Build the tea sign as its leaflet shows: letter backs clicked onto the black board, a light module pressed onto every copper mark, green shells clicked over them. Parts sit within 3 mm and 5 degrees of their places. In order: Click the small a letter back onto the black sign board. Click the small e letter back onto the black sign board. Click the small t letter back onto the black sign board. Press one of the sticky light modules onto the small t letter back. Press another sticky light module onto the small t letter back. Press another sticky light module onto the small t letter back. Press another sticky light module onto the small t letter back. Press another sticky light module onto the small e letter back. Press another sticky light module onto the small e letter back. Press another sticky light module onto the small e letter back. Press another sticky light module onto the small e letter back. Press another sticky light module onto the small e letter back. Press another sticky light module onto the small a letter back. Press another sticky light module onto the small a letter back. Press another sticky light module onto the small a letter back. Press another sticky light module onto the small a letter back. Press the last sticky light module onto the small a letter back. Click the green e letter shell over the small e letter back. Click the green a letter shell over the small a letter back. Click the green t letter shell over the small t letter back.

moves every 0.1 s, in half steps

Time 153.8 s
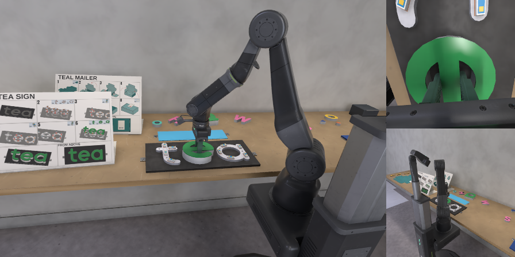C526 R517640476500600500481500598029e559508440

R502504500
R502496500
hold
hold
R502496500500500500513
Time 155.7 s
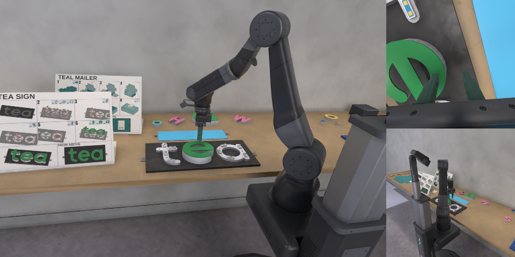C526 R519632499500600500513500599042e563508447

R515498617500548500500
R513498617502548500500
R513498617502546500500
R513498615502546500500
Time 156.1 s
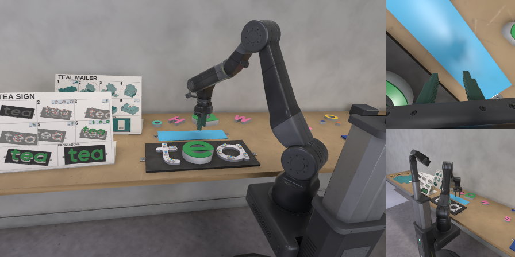C526 R522631525500600500546500589042e560515462

R513498615502546500500
R511498615500546500500
R513496615500546500500
R513496615502546500500
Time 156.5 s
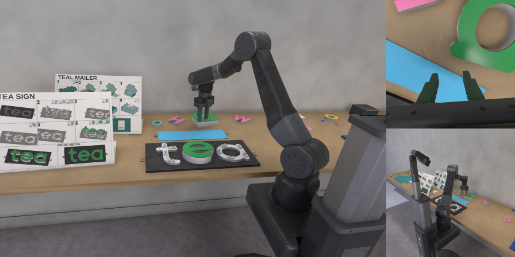C526 R524631547500600499571500570042e559524477

R513496611502546500500
R512498601502540500500
R511498585502534500500
R507498562502526500500
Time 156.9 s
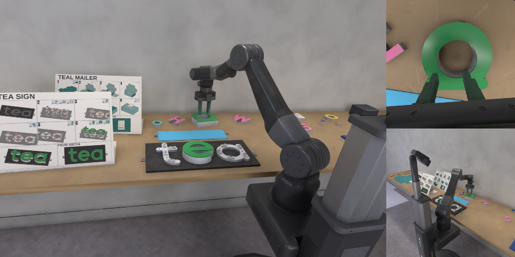C526 R526631570500600500589500546042e558537490

R505498542502518502500
R504498520
R502498504500502500500
hold
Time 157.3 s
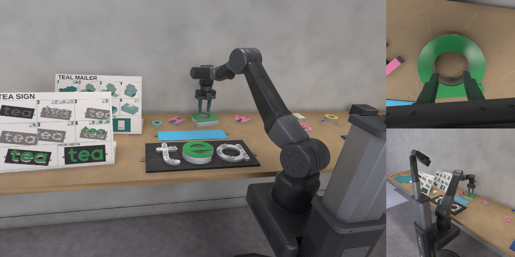C526 R527631575500600500593500538042e558541494

hold
hold
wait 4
R502512500
R504528502
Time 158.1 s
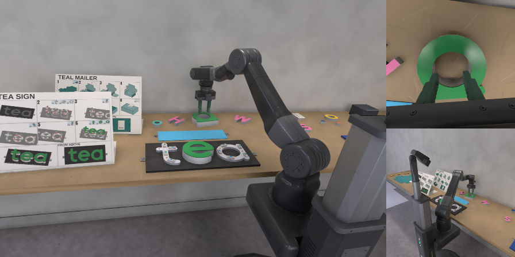C526 R526632576500600500592500538042e558541494

R504536502
R502536500
R502534498
R502528498500500500540
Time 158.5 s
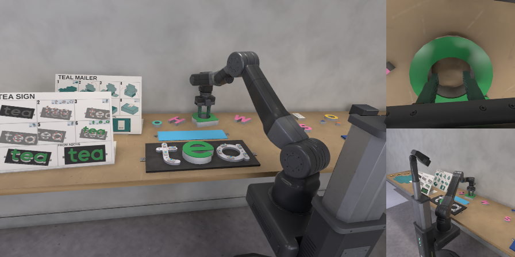C526 R527640576500600500592500538042e557544496

R502516500500500500540
R502508498500500500540
R502502498500500502540
R502500498500500502540
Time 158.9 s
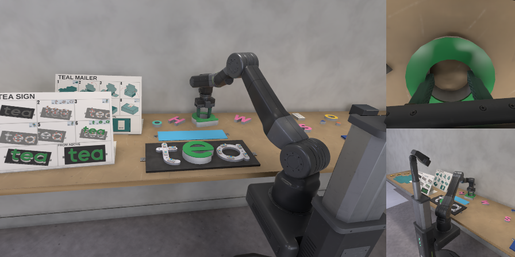C526 R527643576500600500592500538058e556546497

R502498500500502500527
hold
R502498498
hold
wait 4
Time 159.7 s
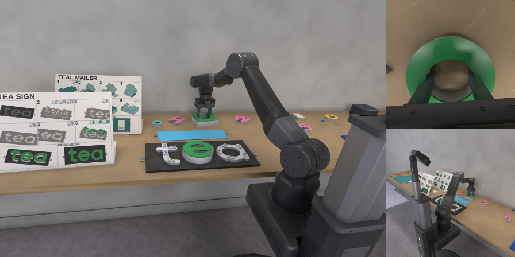C526 R527643576500600500593500537059e556546497

R502486498
R502470498500498500500
R504444496502496500500
R505424486500492500500
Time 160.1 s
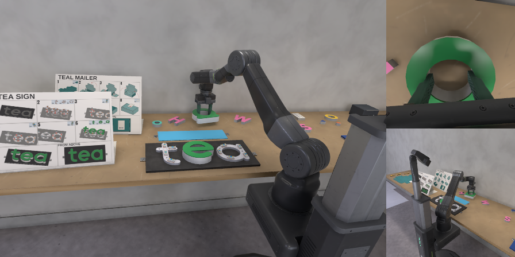C526 R527635575500600500592500539059e557543495

R515424459500472500500
R525442430500450500500
R533466405500434500500
R538490393500426500500
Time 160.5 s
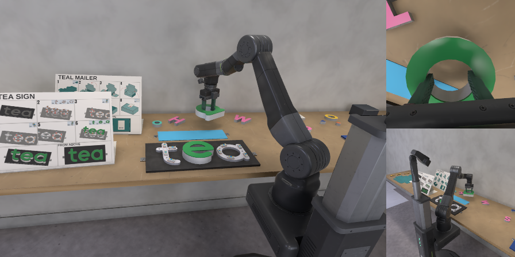C526 R531625562500600501575500567059e562527484

R539502391500424500500
R537504391498424500500
R536502393498424500500
R536502397500428500500
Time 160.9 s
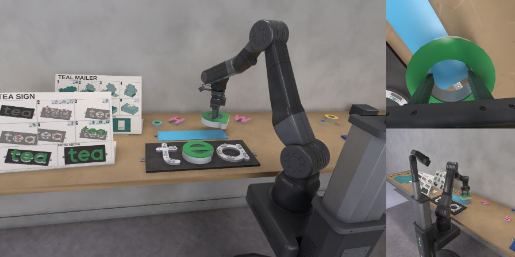C526 R540626536500600501520500598059e569514469

R533502411500438500500
R526502426498448498500
R518502446498462498500
R511500465500474500500
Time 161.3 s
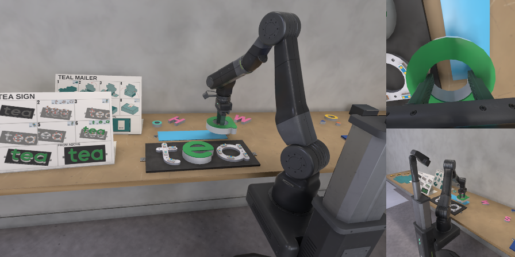C526 R545627522500600500485500599060e573508459

R507498481
hold
hold
hold
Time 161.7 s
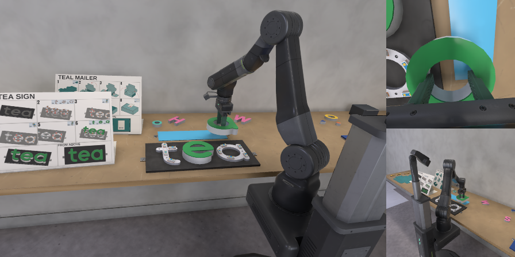C526 R545627520500600500482500598060e574507457

hold
hold
R508500479
R514502455
R519502434
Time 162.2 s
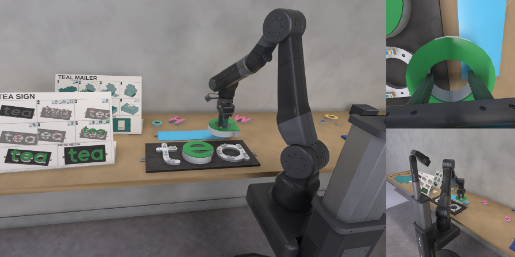C526 R547627514500600500482500598060e575506454

R522502422
R522502418500498500500
R524504418
R524504418
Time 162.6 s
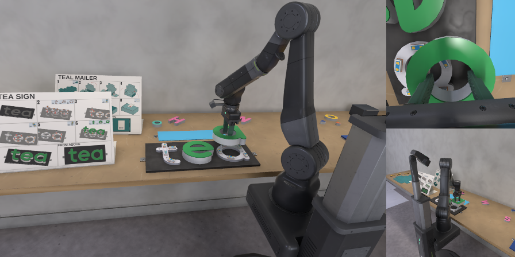C526 R551628499500600501481499598060e580501444

R522504422
R519502432
R516504449
R510514471
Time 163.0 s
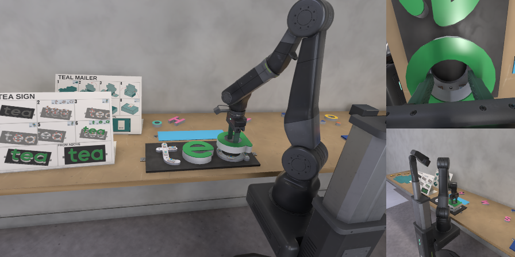C526 R555630485500600501481499598060e586499435

R503526492
R500530500
R500526500
R500522500
